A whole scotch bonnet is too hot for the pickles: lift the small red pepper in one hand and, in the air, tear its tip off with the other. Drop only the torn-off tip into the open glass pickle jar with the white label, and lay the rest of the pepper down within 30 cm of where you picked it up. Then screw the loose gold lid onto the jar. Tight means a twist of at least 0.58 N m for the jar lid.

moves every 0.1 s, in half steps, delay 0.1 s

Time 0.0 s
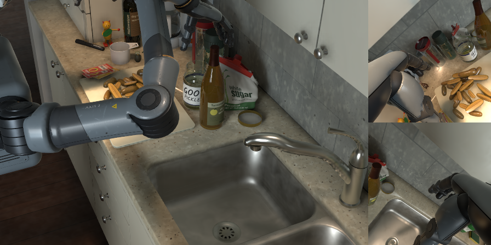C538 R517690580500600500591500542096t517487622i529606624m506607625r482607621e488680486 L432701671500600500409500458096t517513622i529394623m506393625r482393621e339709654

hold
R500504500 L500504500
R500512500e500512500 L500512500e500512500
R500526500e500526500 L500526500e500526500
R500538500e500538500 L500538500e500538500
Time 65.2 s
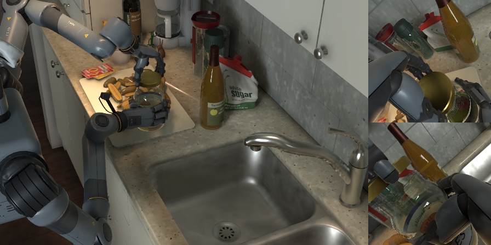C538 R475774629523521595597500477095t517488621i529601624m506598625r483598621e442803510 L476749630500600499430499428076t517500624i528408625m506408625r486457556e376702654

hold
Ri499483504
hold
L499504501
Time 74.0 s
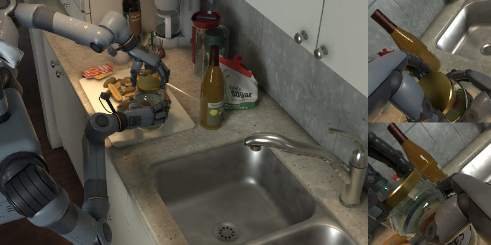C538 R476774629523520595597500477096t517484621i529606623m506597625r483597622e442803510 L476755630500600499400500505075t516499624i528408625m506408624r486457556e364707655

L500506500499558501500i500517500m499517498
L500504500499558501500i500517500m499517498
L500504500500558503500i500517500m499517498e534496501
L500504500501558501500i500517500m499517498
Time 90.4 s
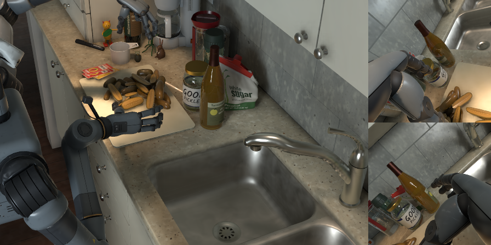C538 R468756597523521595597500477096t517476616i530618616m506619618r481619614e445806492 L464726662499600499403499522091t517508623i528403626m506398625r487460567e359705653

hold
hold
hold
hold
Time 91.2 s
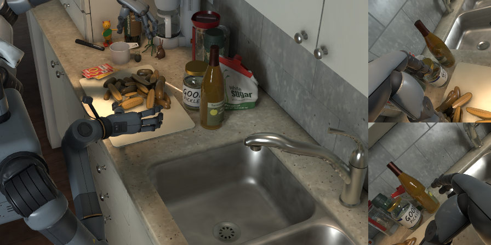C538 R468756597523521595597500477096t517476616i530618616m506619618r481619614e445806492 L464726662499600499403499522091t517508623i528403626m506398625r487460567e359705653

hold
hold
hold
hold
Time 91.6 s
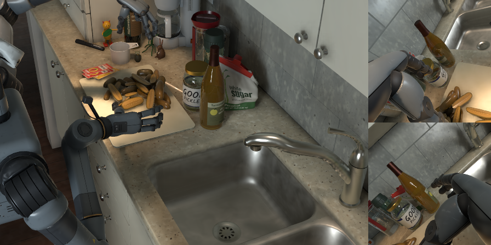C538 R468756597523521595597500477096t517476616i530618616m506619618r481619614e445806492 L464726662499600499403499522091t517508623i528403626m506398625r487460567e359705653

hold
hold
hold
hold
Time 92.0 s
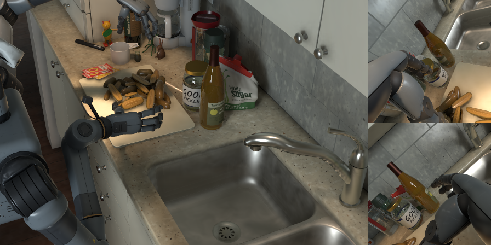C538 R468756597523521595597500477096t517476616i530618616m506619618r481619614e445806492 L464726662499600499403499522091t517508623i528403626m506398625r487460567e359705653

hold
hold
hold
hold
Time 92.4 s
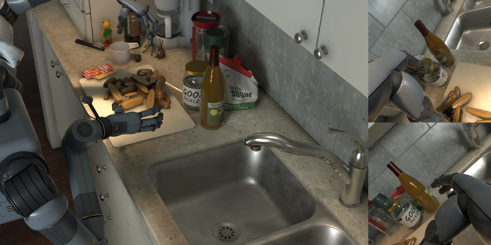C538 R468756597523521595597500477096t517476616i530618616m506619618r481619614e445806492 L464726662499600499403499522091t517508623i528403626m506398625r487460567e359705653

hold
hold
hold
hold
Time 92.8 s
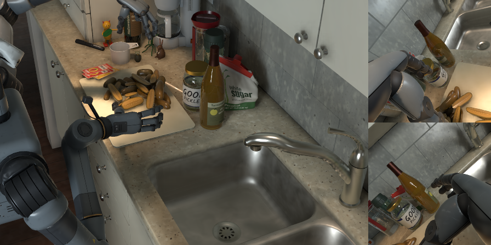C538 R468756597523521595597500477096t517476616i530618616m506619618r481619614e445806492 L464726662499600499403499522091t517508623i528403626m506398625r487460567e359705653

hold
hold
hold
hold
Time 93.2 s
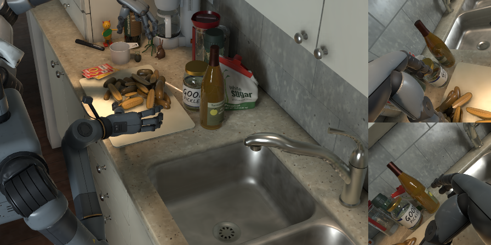C538 R468756597523521595597500477096t517476616i530618616m506619618r481619614e445806492 L464726662499600499403499522091t517508623i528403626m506398625r487460567e359705653

hold
hold
hold
hold
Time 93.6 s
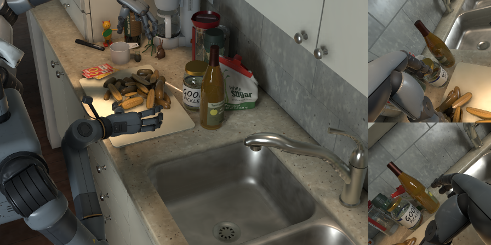C538 R468756597523521595597500477096t517476616i530618616m506619618r481619614e445806492 L464726662499600499403499522091t517508623i528403626m506398625r487460567e359705653

hold
hold
hold
hold
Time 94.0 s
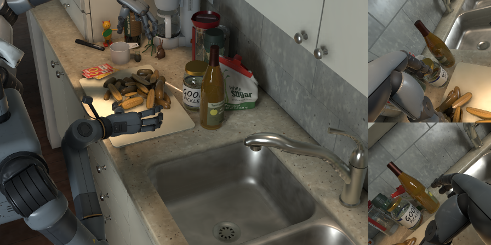C538 R468756597523521595597500477096t517476616i530618616m506619618r481619614e445806492 L464726662499600499403499522091t517508623i528403626m506398625r487460567e359705653

hold
hold
hold
hold
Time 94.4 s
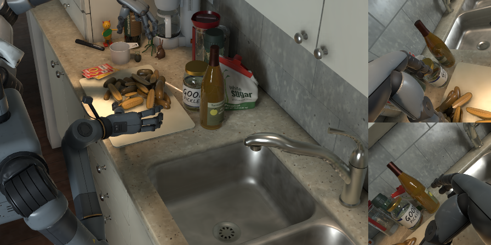C538 R468756597523521595597500477096t517476616i530618616m506619618r481619614e445806492 L464726662499600499403499522091t517508623i528403626m506398625r487460567e359705653

hold
hold
hold
